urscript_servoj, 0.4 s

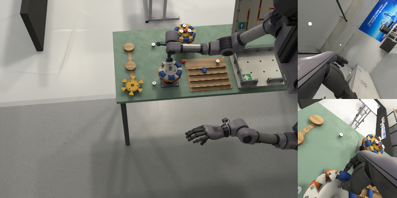R joints 31 12 59 -3 -95 92, 532 -409 942, -1 40 -92, -18 -90 -39, 12, tips 14 27 124, 22 64 125, 5 44 63, -12 42 56, -28 40 51. L joints -18 8 125 158 25 -167, 484 216 1095, 72 25 -65, -69 13 -71, 96, tips 15 12 123, 26 -105 124, 5 -106 125, -16 -106 122, -40 -102 103. Torso joints 632. Base. Camera 781 836 2556, -5 -51 -86, -100 8 1
servoj([0.5336, 0.2042, 1.0230, -0.0594, -1.6556, 1.6077]) # right
rq_move(224) # right
set_thumb([0.014, 0.027, 0.124]) # right
set_index([0.022, 0.064, 0.125]) # right
set_middle([0.005, 0.044, 0.063]) # right
set_ring([-0.012, 0.042, 0.056]) # right
set_little([-0.028, 0.040, 0.051]) # right
servoj([-0.3153, 0.1411, 2.1844, 2.7656, 0.4352, -2.9157]) # left
rq_move(0) # left
set_thumb([0.015, 0.012, 0.123]) # left
set_index([0.026, -0.105, 0.124]) # left
set_middle([0.005, -0.106, 0.125]) # left
set_ring([-0.016, -0.106, 0.122]) # left
set_little([-0.040, -0.102, 0.103]) # left
set_torso([0.632])
set_base([0.000, 0.000, 0.0000])

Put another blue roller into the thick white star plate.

servoj([0.5358, 0.2039, 0.9979, -0.0587, -1.6366, 1.6243]) # right
rq_move(255) # right
set_thumb([0.016, 0.038, 0.121]) # right
set_index([0.021, 0.053, 0.122]) # right
set_ring([-0.012, 0.042, 0.057]) # right
set_little([-0.027, 0.040, 0.051]) # right
